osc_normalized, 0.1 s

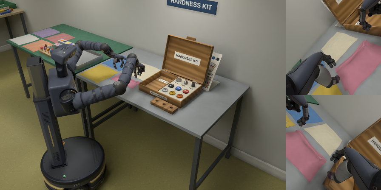R 608 82 103, 0 0 -100, 70 71 0, 35, tips 15 21 124, 24 71 126, 6 72 126, -10 40 66, -21 40 59. L 494 273 102, 0 0 -100, -95 -30 0, 35, tips 15 -22 124, 23 -72 126, 6 -72 125, -10 -41 66, -21 -39 60. Base. Camera 127 -1705 1123, 23 80 -55, 96 -29 -1

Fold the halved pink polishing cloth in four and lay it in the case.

[-0.010, 0.058, 0.001, -0.001, -0.006, 0.024, 0.27, 0.000, 0.000, 0.000, 0.000, 0.000, 0.000, 0.000, 0.000, 0.000, 0.000, 0.000, 0.000, 0.000, 0.000, 0.000, -0.027, 0.047, -0.001, -0.003, 0.000, 0.024, 0.28, 0.000, 0.000, 0.000, 0.000, 0.000, 0.000, 0.000, 0.000, 0.000, 0.000, 0.000, 0.000, 0.000, 0.000, 0.000, 0.000, 0.000, -0.024]
